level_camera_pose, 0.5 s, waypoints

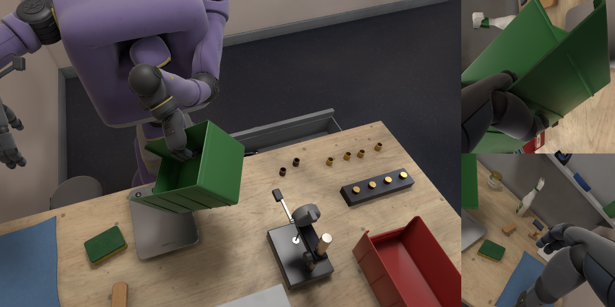R -459 525 422, -1 100 0, 31 0 -95, 83, tips 17 -11 104, 26 92 107, 7 92 107. L -91 623 476, 66 74 14, 4 -23 97, 0, tips 16 -31 105, 26 -44 105, 7 -44 105. Camera 848, -1 80 60, 100 1 0
R385631355499600500531500405083t500500500i500500500m500500500 L477656369566574514504477597000t500500500i500500500m500500500

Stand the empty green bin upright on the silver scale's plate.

L457675365521596516479489597000t501476489i500515491m500508495
